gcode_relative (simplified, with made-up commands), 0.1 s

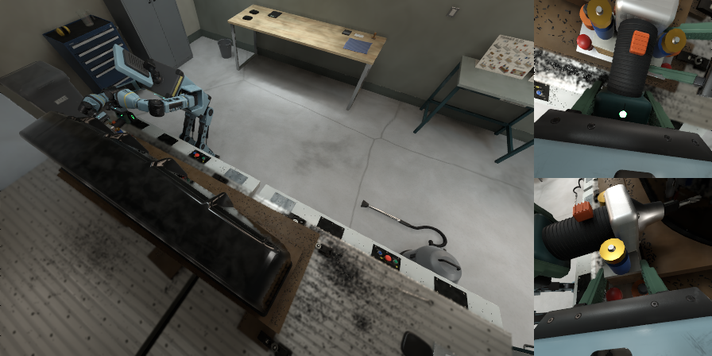R 619 -70 309, -1 78 -62, 100 1 0, 56. L 529 -22 342, 31 3 -95, 9 -100 0, 70. Base. Camera 936 1483 1383, -43 -25 -87, -50 86 1

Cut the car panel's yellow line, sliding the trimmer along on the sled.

T1 G91 G1 X0.0 Y-3.5 Z0.0 A0.0 B0.0 C0.0 S16.0
T2 G91 G1 X1.8 Y-2.8 Z0.0 A0.4 B-0.2 C0.6 S60.0
